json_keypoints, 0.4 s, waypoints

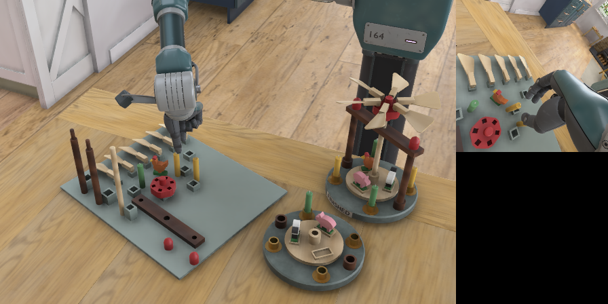R 448 -358 111, -1 2 -100, -91 -41 0, 26, tips 15 27 125, 23 67 126, 6 67 126, -10 40 66, -21 39 60. Base. Camera 1322 144 869, -72 -32 -62, -40 92 0
{"arm": {"points": [448.7, -360.0, 230.7, 468.3, -348.6, 110.7, 426.8, -367.3, 110.8], "thumb": [14.7, 26.7, 124.6], "index": [23.5, 67.3, 125.8], "middle": [6.3, 67.3, 125.5], "ring": [-10.0, 40.0, 65.9], "little": [-21.5, 38.7, 60.0]}, "base": [0.0, 0.0, 0.000]}

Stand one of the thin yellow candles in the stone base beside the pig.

{"arm": {"points": [446.5, -368.9, 218.7, 465.9, -358.2, 98.6, 424.6, -377.1, 98.8], "thumb": [14.9, 26.6, 124.7], "ring": [-10.0, 40.4, 65.6], "little": [-21.2, 38.7, 60.1]}, "base": [-0.4, -0.5, 0.000]}
